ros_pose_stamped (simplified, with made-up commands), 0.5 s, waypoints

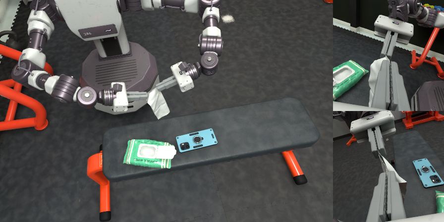R 573 201 606, -7 95 -31, 100 8 -1, 2. L 562 234 626, 17 -96 -21, -99 -17 0, 2. Camera 1094 235 1301, -53 3 -85, 16 98 -7
right_pose: {position: {x: 0.5728, y: 0.2007, z: 0.6063}, orientation: {x: -0.552, y: -0.593, z: -0.396, w: 0.432}}
right_gripper: {position: 0.0019}
left_pose: {position: {x: 0.5618, y: 0.2336, z: 0.6265}, orientation: {x: 0.594, y: -0.501, z: 0.482, w: 0.405}}
left_gripper: {position: 0.0015}

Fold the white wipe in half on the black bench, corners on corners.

right_pose: {position: {x: 0.5502, y: 0.2022, z: 0.6053}, orientation: {x: -0.607, y: -0.538, z: -0.437, w: 0.390}}
right_gripper: {position: 0.0058}
left_pose: {position: {x: 0.5618, y: 0.2336, z: 0.6264}, orientation: {x: 0.594, y: -0.502, z: 0.482, w: 0.404}}
left_gripper: {position: 0.0010}
